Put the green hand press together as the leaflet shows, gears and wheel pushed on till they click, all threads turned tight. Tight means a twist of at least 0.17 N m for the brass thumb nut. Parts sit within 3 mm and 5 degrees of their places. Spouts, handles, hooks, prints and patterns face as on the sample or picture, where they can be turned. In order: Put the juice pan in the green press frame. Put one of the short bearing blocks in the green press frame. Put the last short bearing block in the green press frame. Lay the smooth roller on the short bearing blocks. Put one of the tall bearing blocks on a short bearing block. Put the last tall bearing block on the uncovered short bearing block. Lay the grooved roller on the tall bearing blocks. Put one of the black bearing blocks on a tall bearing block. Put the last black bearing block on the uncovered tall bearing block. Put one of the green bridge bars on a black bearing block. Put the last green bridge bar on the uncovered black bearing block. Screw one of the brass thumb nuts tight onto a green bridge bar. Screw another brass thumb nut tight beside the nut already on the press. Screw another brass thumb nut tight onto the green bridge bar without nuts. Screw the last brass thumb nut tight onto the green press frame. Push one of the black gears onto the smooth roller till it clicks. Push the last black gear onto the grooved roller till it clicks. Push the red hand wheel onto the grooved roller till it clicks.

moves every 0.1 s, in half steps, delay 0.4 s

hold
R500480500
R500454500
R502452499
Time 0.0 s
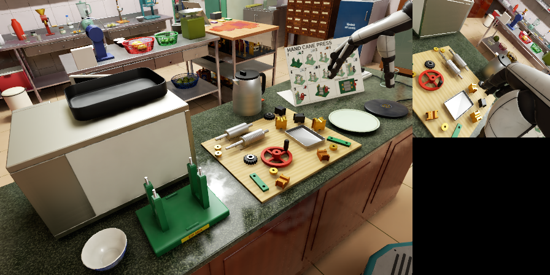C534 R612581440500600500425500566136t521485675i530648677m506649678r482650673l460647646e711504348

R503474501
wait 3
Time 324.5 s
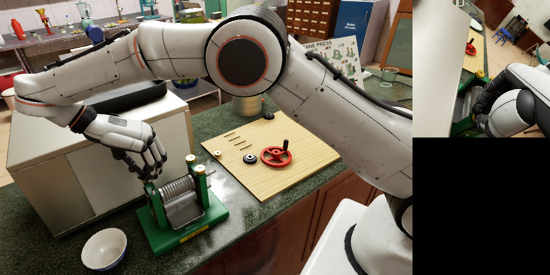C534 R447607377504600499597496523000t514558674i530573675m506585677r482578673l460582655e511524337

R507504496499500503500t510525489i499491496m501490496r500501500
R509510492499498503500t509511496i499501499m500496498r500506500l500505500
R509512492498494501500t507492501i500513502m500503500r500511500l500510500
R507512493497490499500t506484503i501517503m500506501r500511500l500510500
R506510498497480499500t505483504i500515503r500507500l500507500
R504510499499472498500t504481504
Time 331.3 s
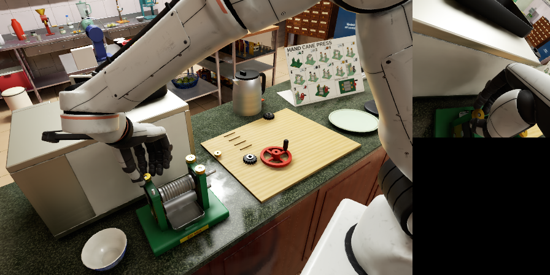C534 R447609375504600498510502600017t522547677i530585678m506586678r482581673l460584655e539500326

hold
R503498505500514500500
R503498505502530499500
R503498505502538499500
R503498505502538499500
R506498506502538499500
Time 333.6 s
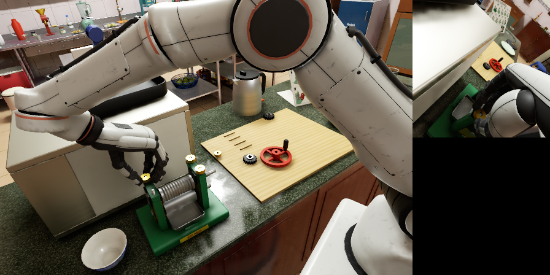C534 R447610375503600498576498565014t513549675i531582677m505588678r482581673l460583655e519514331

Ri499483494
Rt495519491l500499500
R503498493498500501500t493511495i499487495m501491496r500502500l500502500
R504498495498498501500t490493502i499499499m501498498r500508500l500508500
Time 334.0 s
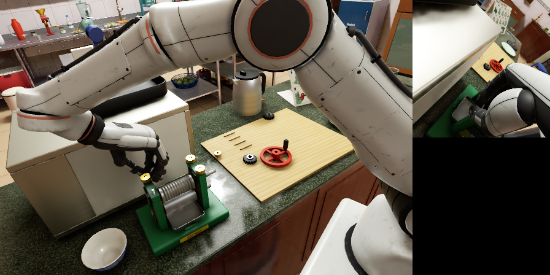C534 R447610376504600499576498566000t536567671i530581677m505585678r482580673l460583655e519514331

R504498495500494500500t487476505i500510501m501505499r500512500l500510500
R503498493500492500500t487473505i500512502m501506500r500511500l500510500
R504500492498492501500t487474504i500510501m501505500
R505500497498492501500t492486501i500503500
R503498501500494500500t498498501
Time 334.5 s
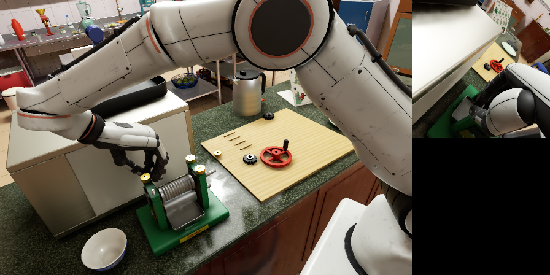C534 R447609376503600499575499566000t534565672i529582677m505587678r482584672l460588655e520513331

Rt501503500
Rt502505500i500499500m500499500
hold
R503496501t501499500i500502500m500502500r500503500l500503500
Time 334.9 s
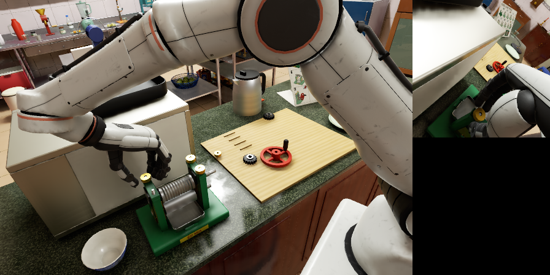C534 R447609375503600498571499571035t520537676i530593678m506593678r482593673l460595655e521512330

R503482501
R506466501r500502500
R522442504500508500500
R546428508500518500500
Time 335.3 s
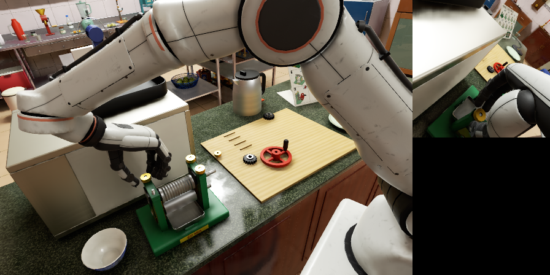C534 R447610375503600499570499571030t521541676i530592678m506592678r482593673l460595655e521512330

R580440511500530500500
R609470516500544500500
R626494519502552499500
R632506520502554499500
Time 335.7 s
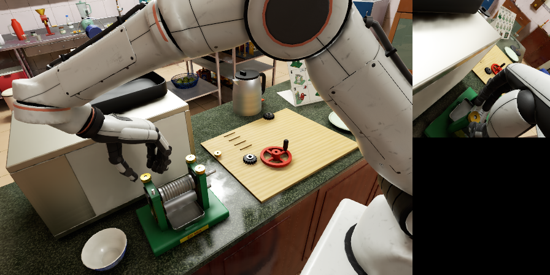C534 R450601376503600498573499568035t521538677i530594678m506595678r482596673l460598655e526508330

R625510525501554497500
R619510533501556497500
R604510548499558496500
R587510562499558496500
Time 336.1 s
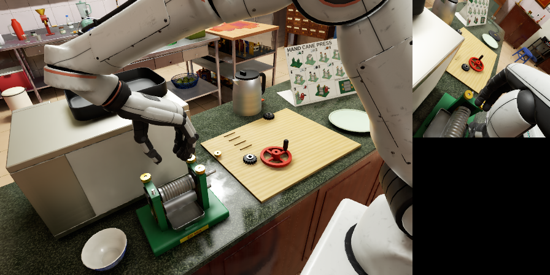C534 R469595379501600498589500546035t521538677i530594678m506595678r482596673l460598655e536502331

R566512581501560497500
R547514591502558499500
R525512601501556497500
R506510606502552499500
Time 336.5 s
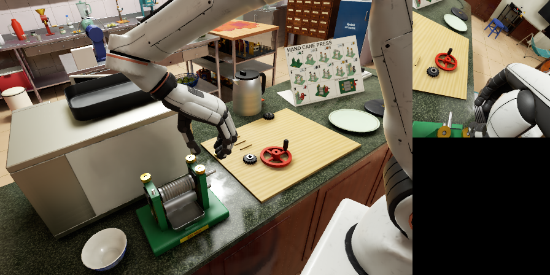C534 R493597386500600499600500507035t521538677i530594678m506595678r482596673l460598655e547497335

R494512603503546501500
R488516597503540501500
R485522589503536501500
R486530584503534501500
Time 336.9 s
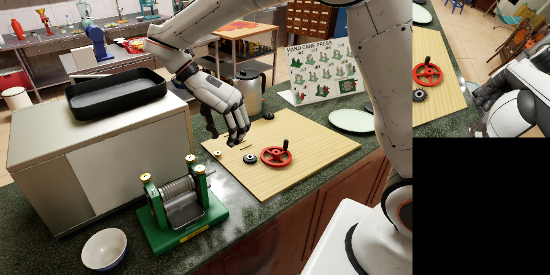C534 R504600405500600498593499463035t521538677i530594678m506595678r482596673l460598655e544503349

R486546579504532502500
R486566572504528502500
R488588561504524502500
R491606547504518502500
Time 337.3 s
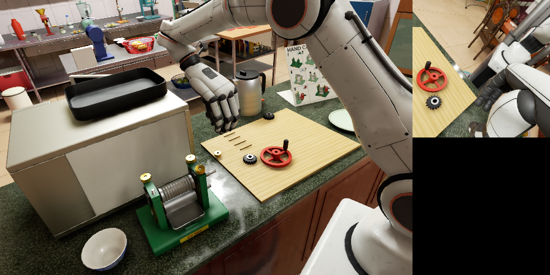C534 R501604428501600498574498433035t521538677i530594678m506595678r482596673l460598655e536522372

R493608529504510502500
R496596512
R498570501
R499542498
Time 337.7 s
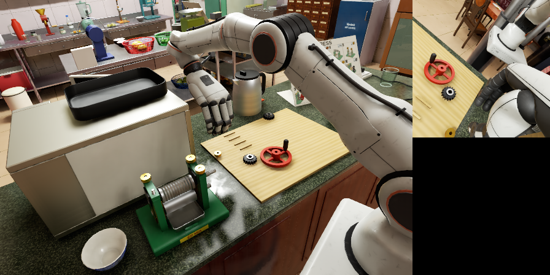C534 R499617441501600499560498420035t521538677i530594678m506595678r482596673l460598655e533537382

R499518498
R499504498501500502500
hold
hold
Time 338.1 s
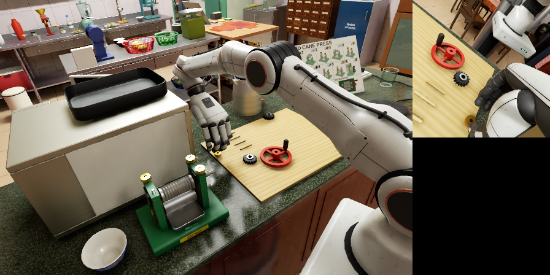C534 R498638445501600499556499417035t521538677i530594678m506595678r482596673l460598655e531549387

hold
hold
hold
R501498497
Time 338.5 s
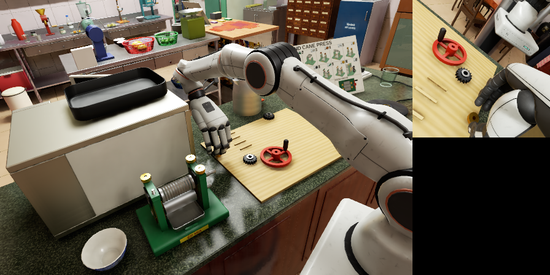C534 R498641445500600500556500417035t521538677i530594678m506595678r482596673l460598655e531550388

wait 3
R501514497
R501528494
R502534496
R501528497
R502516499
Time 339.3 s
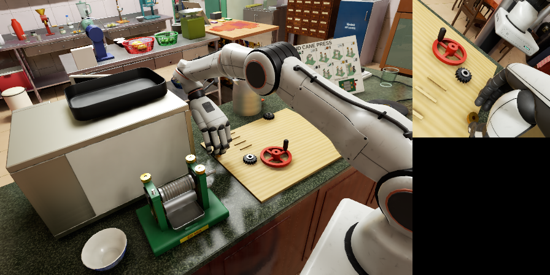C534 R497642445500600500556500417035t521538677i530594678m506595678r482596673l460598655e531550388

hold
hold
Rt500503500i500497500m500497500r500497500l500497500
Rt500505500i500494500m500495500r500495500l500495500
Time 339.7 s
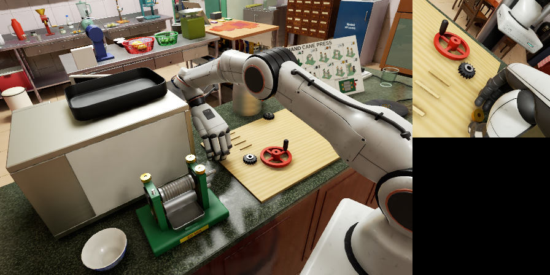C534 R497648445500600500556500417035t521538677i530594678m506595678r482596673l460598655e530552388

Rm500495500r500495500l501495500
Rt500504500i500494500m500495500r500495500l501494500
Rt500504500i500494500m500495500r500495500l500495500
Rt500499500i500494500m500495500r500495500l500495500
Ri500499499m500495500r500495500l500495500
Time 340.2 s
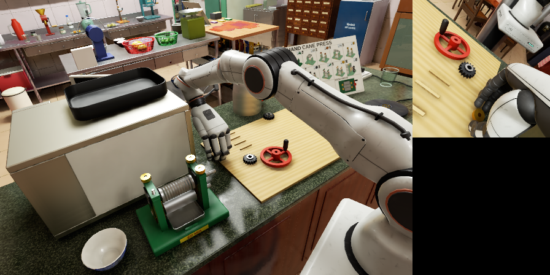C534 R497648445500600500556500417027t522542677i530590678m506591678r482592673l460594655e530552388

Rm500495500r500495500l500495500
Rm500498500r500495500l500495500
Rt500506499i500495499m500500499r500496500l500496500
Rt500510498i500493499m500500499r500497500
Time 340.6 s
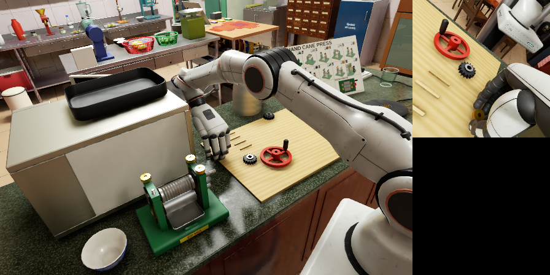C534 R497648445500600500556500417022t521542677i530586679m506585678r482585673l461588655e531552388

Rt500506499i500496500
Rt500506498i500496499
Rt501507498m500498499
Ri499495498
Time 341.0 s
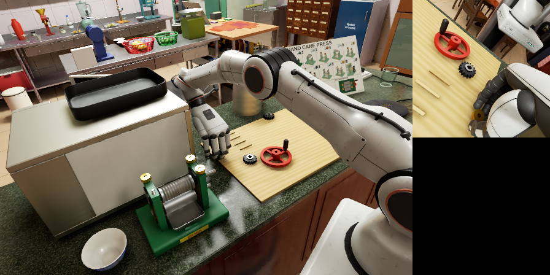C534 R497648445500600500556500417020t522542677i530585678m506583678r482580673l461582655e531552388

hold
hold
R502480499
R502456499
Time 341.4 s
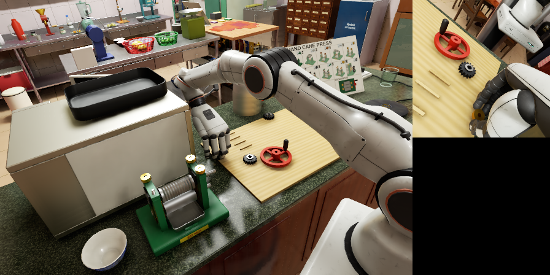C534 R497648445500600500556500417019t521543676i530585678m506583678r482578673l461581655e530552388

R501420497
R503394493
R506374484499496498500t501508499i500494499
R511378466496488498500t501509498
